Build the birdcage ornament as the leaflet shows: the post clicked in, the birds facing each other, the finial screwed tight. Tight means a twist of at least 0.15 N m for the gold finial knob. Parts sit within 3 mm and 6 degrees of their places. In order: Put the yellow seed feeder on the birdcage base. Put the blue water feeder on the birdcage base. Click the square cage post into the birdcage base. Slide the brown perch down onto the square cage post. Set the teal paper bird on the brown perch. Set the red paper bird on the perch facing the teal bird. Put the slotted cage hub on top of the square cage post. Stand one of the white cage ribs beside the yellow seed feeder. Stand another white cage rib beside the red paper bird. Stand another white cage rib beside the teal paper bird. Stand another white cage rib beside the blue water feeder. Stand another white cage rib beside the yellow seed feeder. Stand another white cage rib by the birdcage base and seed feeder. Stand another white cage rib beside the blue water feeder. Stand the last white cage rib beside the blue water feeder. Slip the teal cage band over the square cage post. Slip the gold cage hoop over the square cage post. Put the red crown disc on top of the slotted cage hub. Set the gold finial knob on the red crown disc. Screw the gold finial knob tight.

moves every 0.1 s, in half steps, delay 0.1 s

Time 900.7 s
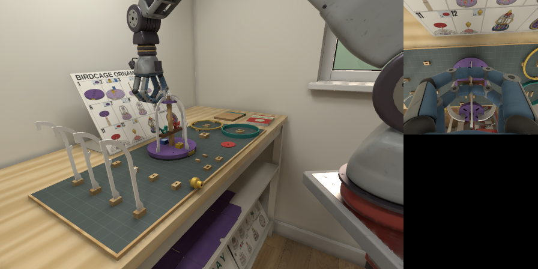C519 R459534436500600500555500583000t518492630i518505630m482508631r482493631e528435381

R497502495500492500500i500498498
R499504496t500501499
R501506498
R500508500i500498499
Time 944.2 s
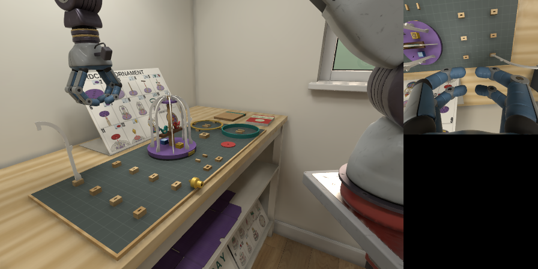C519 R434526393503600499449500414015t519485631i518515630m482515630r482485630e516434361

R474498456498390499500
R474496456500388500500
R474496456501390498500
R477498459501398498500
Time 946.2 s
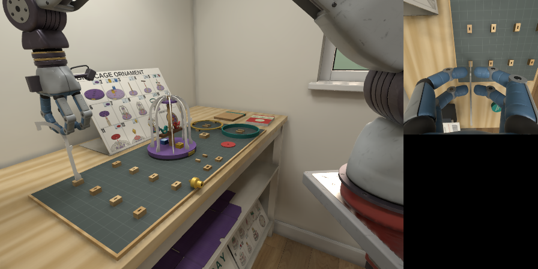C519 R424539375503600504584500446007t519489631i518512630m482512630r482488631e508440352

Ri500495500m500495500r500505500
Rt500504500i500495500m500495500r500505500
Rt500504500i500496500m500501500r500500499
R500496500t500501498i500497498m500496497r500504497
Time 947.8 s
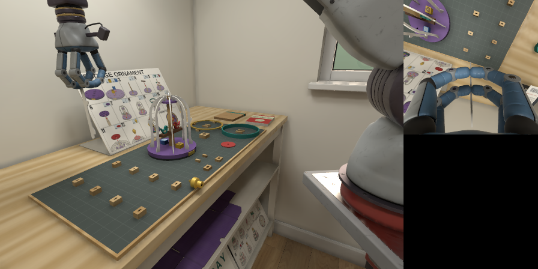C519 R430515394504600499468501405000t519492630i518506630m482508631r482493631e514436360

R521452555500608500500
R524462558500608500500
R528472559500606500500
R537484562502606501500
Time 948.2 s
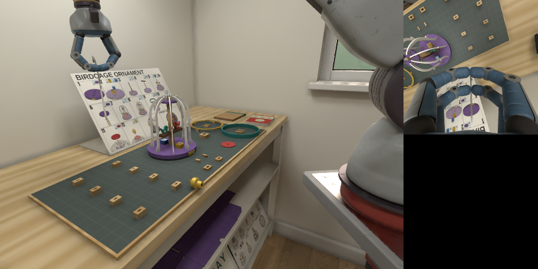C519 R434506406501600497411500453000t519492630i518506630m482508631r482493631e518435366

R542494561503608499500
R545498562501608498500
R543502564500606500500
R545500564502606501500
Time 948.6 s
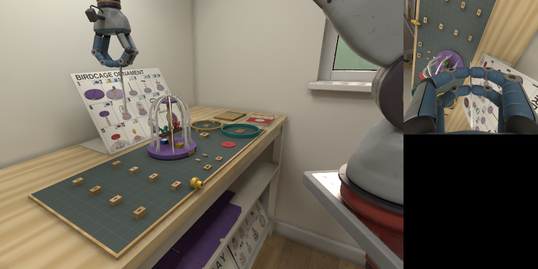C519 R442504419500600497404501528000t519492630i518506630m482508631r482493631e523433371

R543500562503608499500
R543500562501608498500
R544504560500606500500
R544514554503606499500
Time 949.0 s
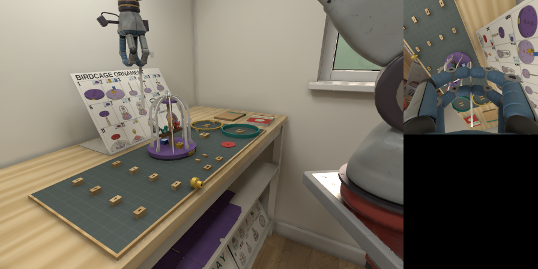C519 R451504432499600499450501587000t519492630i518506630m482508631r482493631e527432376

R543524545503608499500
R540542532501608498500
R541552521500606500500
R538562514501606498500
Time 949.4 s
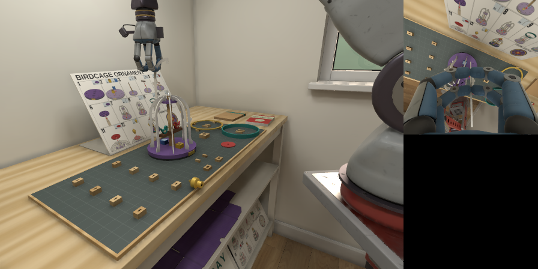C519 R460511441499600500524500597000t519492630i518506630m482508631r482493631e532431380

R538564512501606498500
R536566511501604498500
R535562509500600500500
R529556509500582500500
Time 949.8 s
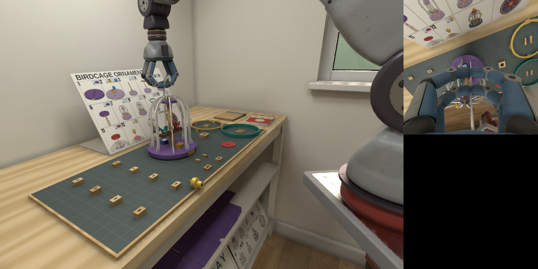C519 R469526443500600500588500547000t519492630i518506630m482508631r482493631e534431382

R521548507500560500500
R511534504500534500500
R506520502500516500500
R502508501
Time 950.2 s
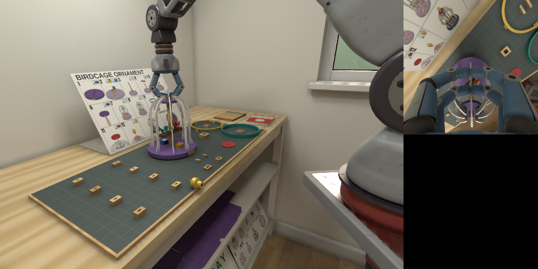C519 R472533444500600500598500519000t519492630i518506630m482508631r482493631e534432384

hold
R500500500
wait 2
R500502500500502500500
R500502500500504500500
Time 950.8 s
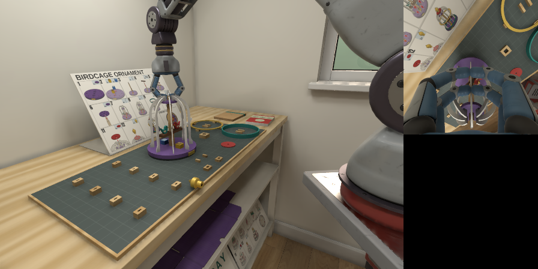C519 R472534445500600500598500519000t519492630i518506630m482508631r482493631e534432384

R500504500
R500506500
R500510500
R500508500
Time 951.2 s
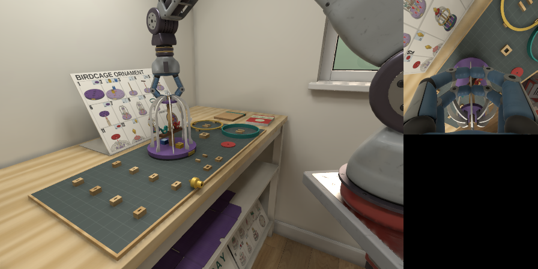C519 R472535445500600500598500517000t519492630i518506630m482508631r482493631e534432384

R500506500
hold
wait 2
R500502500
R500506500500498500500
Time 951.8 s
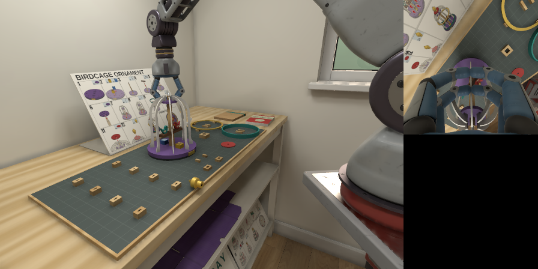C519 R472536445500600500598500518000t519492630i518506630m482508631r482493631e534433384

R500510500
R500510500
hold
R500502500
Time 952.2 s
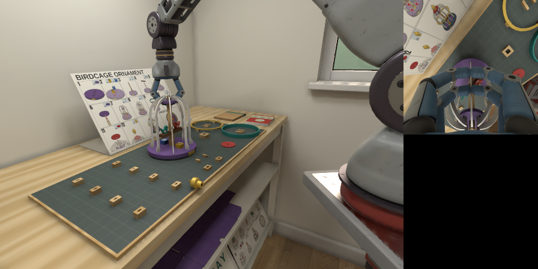C519 R472537445500600500598500518000t519492630i518506630m482508631r482493631e533433385

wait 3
Rt500498500i500502500m500500499r500500499
Rt500495501i500506501m500504500r500496500
Rt500493501i500509501m500507500r500493500
Rm500507500r500493500
Rm500504500
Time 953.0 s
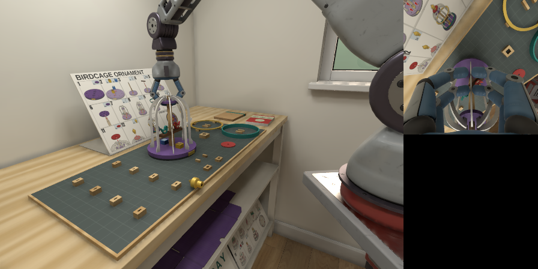C519 R472538445500600500598500518006t519488631i518511631m482511630r482489630e533433385

Rr500498500
hold
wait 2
R499494504
R498484512
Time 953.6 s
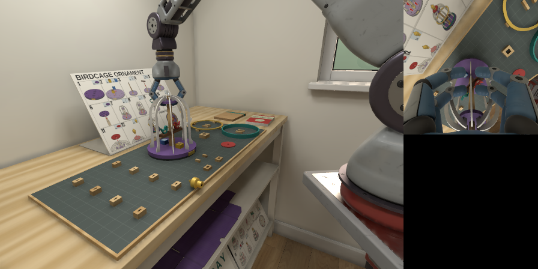C519 R472538445500600500598500518014t519485631i518515631m482515630r482485630e533433385

R497468522
R496458526
R495460523
R497470518
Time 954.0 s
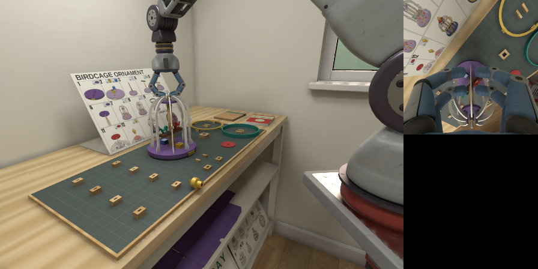C519 R471531449500600500598500518014t519485631i518515631m482515630r482485630e534434386

R497484510
hold
R500500500
hold
hold
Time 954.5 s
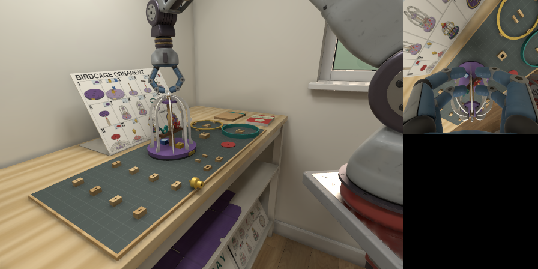C519 R471528451500600500598500518014t519485631i518515631m482515630r482485630e534434387

Rt500489507i500511507m500511508r500489508
Rt500461513i500539514m500539515r500461515
Rt500432504i500569506m500570506r500431506
Rt500429490i500573491m500573491r500427491
Rr500451485
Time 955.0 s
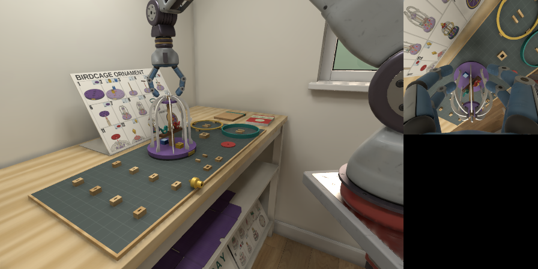C519 R471528451500600500598500518086t519448644i518550645m482550646r482450646e534434386

Ri500526486m500525486r500474486
Rt500493494
Rt500497497i500504497
R502500501t500499499i500499500m500501499r500501500
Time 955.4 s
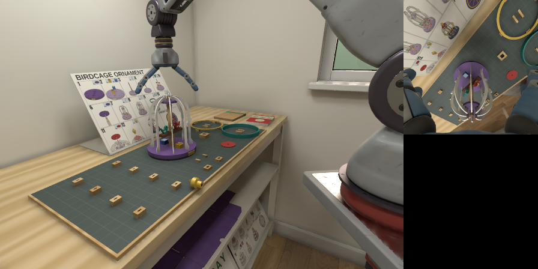C519 R471528451500600500598500518126t519401629i518602629m482600630r482399629e534434386

R513500506506492502500i500499501r500501501
R531500514514484502500t500502502i500499501m500498501r500502501
R559498527527472508500t500501501i500498501m500498501r500501501
R582500538536460513500t500503502i500494504m500495503r500505504
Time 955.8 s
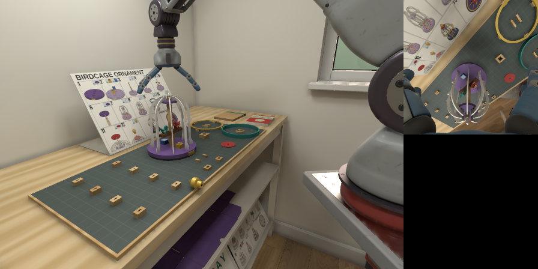C519 R474528452499600504597500524126t519400628i518601630m482600630r482399629e536432385

R599500544541454517500i500498501m500497501r500502501
R599502546542452521500t500505504i500496502m500497501r500505502
R584500539534460519500t500505504i500495502m500496502r500504501
R562500528524472516500t500504504i500495503r500505503
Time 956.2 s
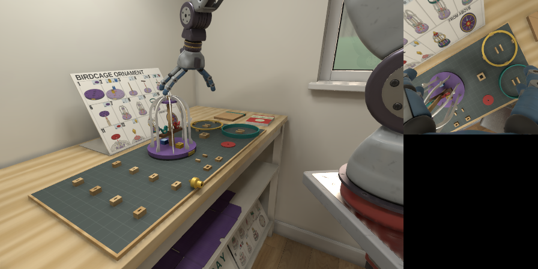C519 R491528461482594528585501552126t519403630i518597632m482594634r482403632e552420379

R544502520517478514500t499500500i500499501m500498502r500501501
R540500519515480513500t500503502i500495504m500493505r500506504
R538502518513482511500t500501501i500499501m500500501r500502501
R540500519513482511500i500498501m500498501r500502501
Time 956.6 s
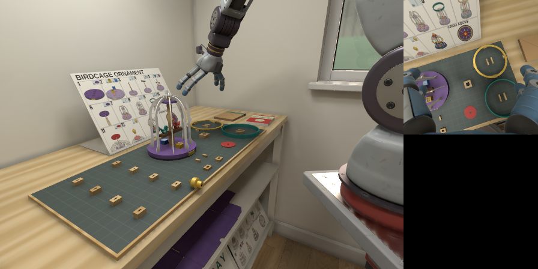C519 R502528467466587536574501567126t518407633i518592635m482590636r482408635e561417378

R541502517513480512500m500502499
R541502515512480514500i500498501m500499500r500501500
R541502515512480514500t500502502i500499500m500501499r500500501
R541502515512480514500
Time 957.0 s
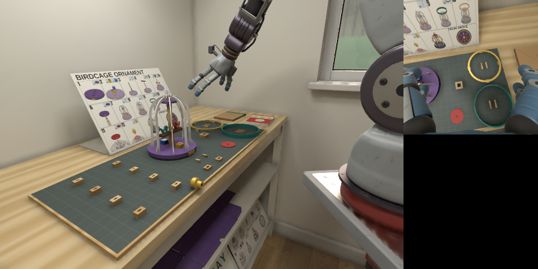C519 R510528470454580538565501576126t519408634i518590636m482589637r482410636e567416379

R541500517512480514500
R541500517512480516500i500501500
R556512515514472523500
R577530516518458535500r500500499
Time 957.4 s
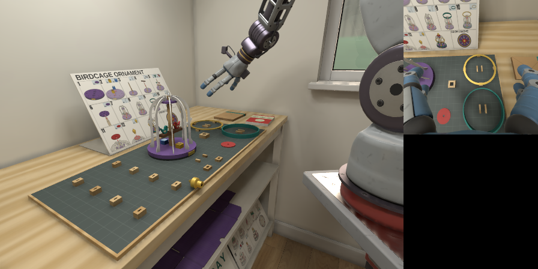C519 R519528474441572537554500584126t519410636i518589636m482590636r482410637e573417384

R587554510519448546500
R578578499517444552500
R566594489511446552500
R555600484505450550500
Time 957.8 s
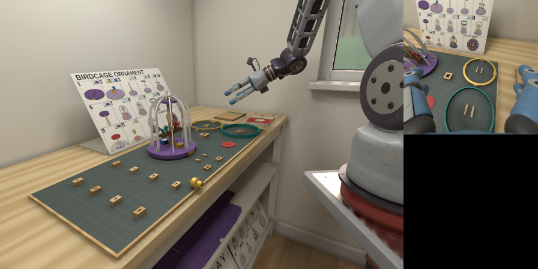C519 R534537475414547520523500597126t519410636i518590636m482590636r482410636e587432405

R545590483503456543500
R529568486501468530500
R518540491499480516500
R506516495498492508500
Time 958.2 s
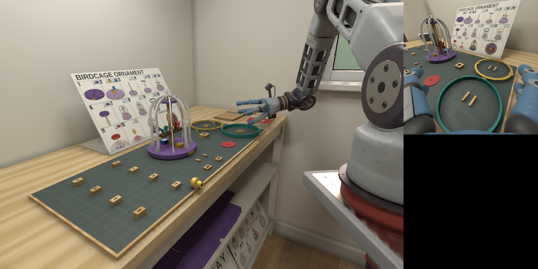C519 R543554471402519493493500600126t519410636i518590636m482590636r482410636e598461426

hold
R500500500500500500500
hold
R500504500
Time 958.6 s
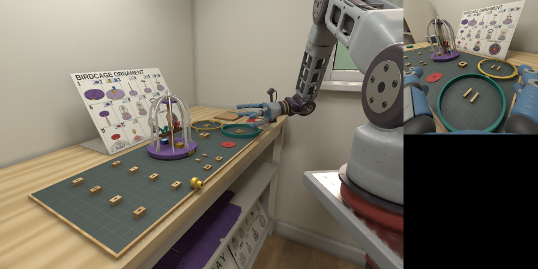C519 R544556471402516489489500599126t519410636i518590636m482590636r482410636e599465428

R498510499
R498520499
R498530499
R498536499
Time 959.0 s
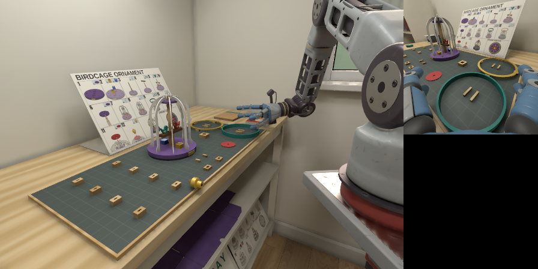C519 R544558471402516489489500599126t519410636i518590636m482590636r482410636e599466429

R498536499
R499528502
R500518500
R500508500
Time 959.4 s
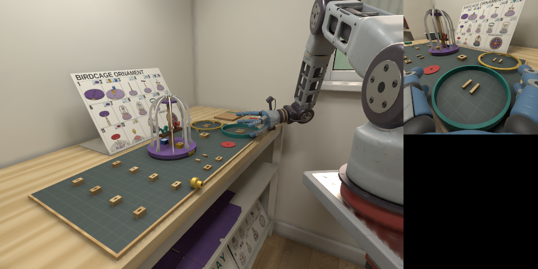C519 R543565471402516489489500599126t519410636i518590636m482590636r482410636e599472432

R500504500
hold
Rt500503502i500498502m500499501r500501501
Rt500506504i500494504m500496503r500504503
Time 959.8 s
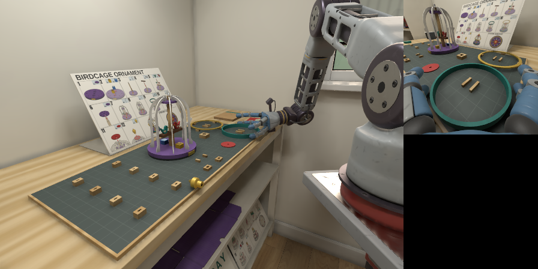C519 R543566471402516489489500599126t519410637i518590637m482590636r482410636e599473432

Rt500506504i500493504
Rt500505504i500493505m500495504r500505504
Rt500504503m500495503r500505503
Ri500497502m500495503r500505503
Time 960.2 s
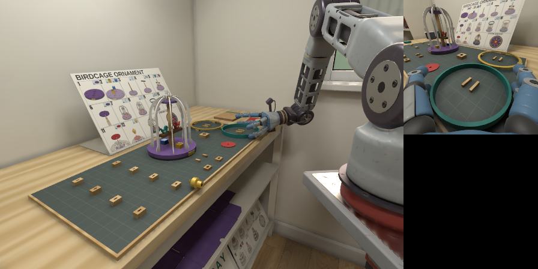C519 R543566471402516489489500599126t519416641i518583641m482586640r482414639e599473432

Rt500502501i500495502m500496502r500504502
Rt500504501i500492503m500493503r500507503
Rt500504501
Rm500494503r500506503
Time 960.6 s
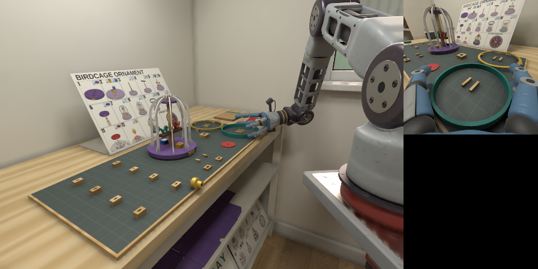C519 R543566471402516489489500599126t519421643i518577644m482582641r482418641e599473432

Rt500497499i500505498m500499501r500501501
Rr500501502
Rr500502502
Rm500498502
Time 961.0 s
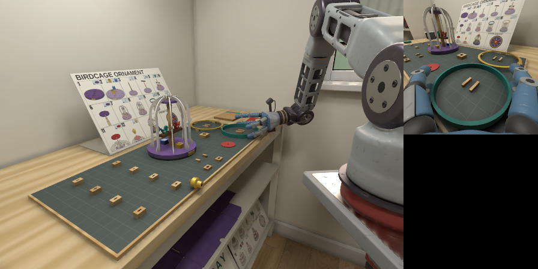C519 R543566471402516489489500599126t519419643i518579643m482583642r482417642e599473432

Rr500504502
R500498500m500497502
R500494500m500496502
R500486500r500504502
R500472500m500495502
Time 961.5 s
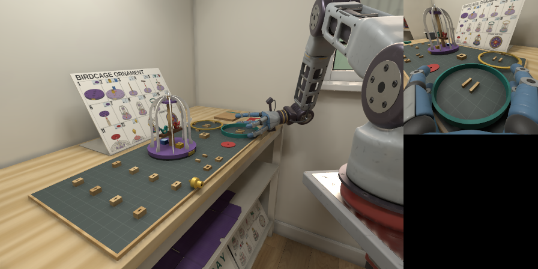C519 R543565471402516489489500599126t519418642i518580643m482583642r482417642e599472432

R500462500
R500464500r500505502
R500474500
R500486500m500495502
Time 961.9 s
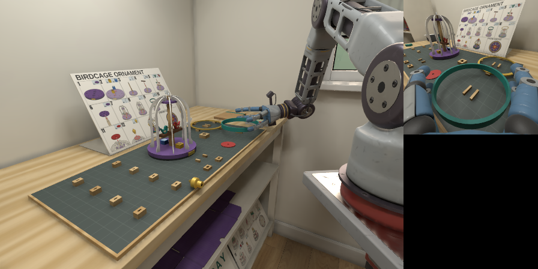C519 R543558471402516489489500599126t519418642i518580643m482582642r482418642e599467430

Rr500505502
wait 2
R492490493500498500500
R481476486r500505502
R464454474m500494503
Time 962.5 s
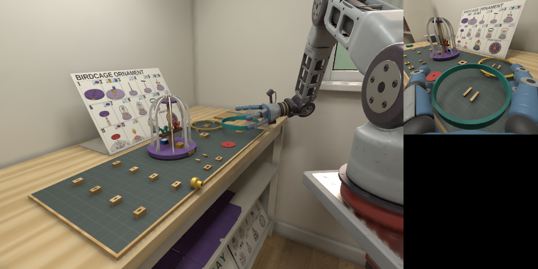C519 R543557470402516489489500599126t519419642i518580643m482582642r482418642e598465429

R448436465500498500500r500506503
R434420456
R429414453499496502500
R428410450499496502500
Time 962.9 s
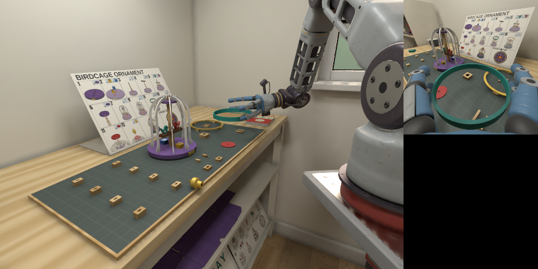C519 R533545463402516488488500599126t519419642i518580643m482582642r482418642e592453423

R427410452499496502500m500494503
R428410450
R426412449500496500500m500493503
R424418447
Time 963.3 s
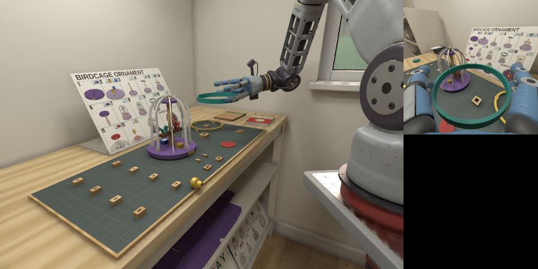C519 R518526453402515486485500599126t519419642i518580643m482582642r482418642e582437410

R421430446499496502500r500507503
R414452441499496502500
R407474437499496502500
R405496435
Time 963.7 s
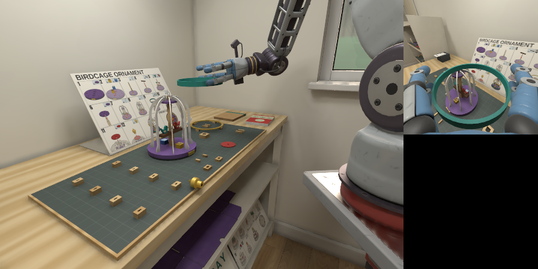C519 R499511440403515483483500598126t519419642i518580643m482581642r482418642e571425394

R410518438499496502500
R426542449
R446562464m500493503
R471578480r500507503
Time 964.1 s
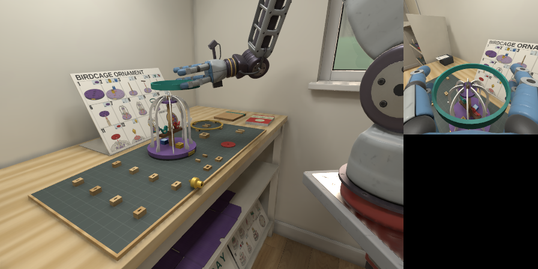C519 R483514429403514481481500598126t519419642i518580643m482581642r482419642e563426393

R488584492
R496574499
R500558500
R500538500
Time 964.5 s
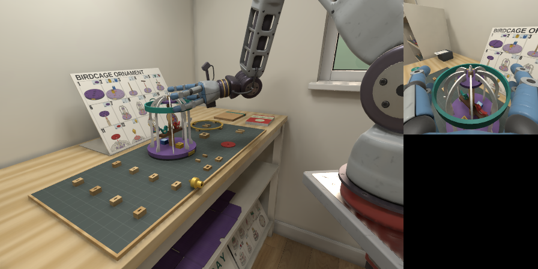C519 R479530426403514481480500598126t519419642i518580643m482581642r482419642e556435402

R502522501
hold
Rr500508503
R500500500m500492503
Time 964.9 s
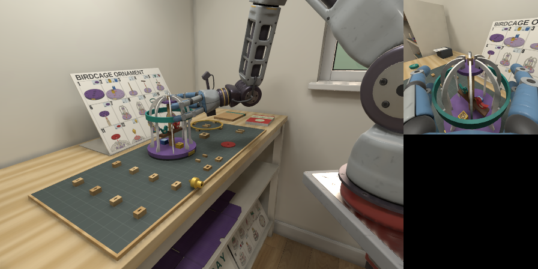C519 R479536426403514481481500598126t519419642i518580643m482581642r482419642e554439406

hold
hold
R499500502500498500500
R499500502500496500500
R501504503
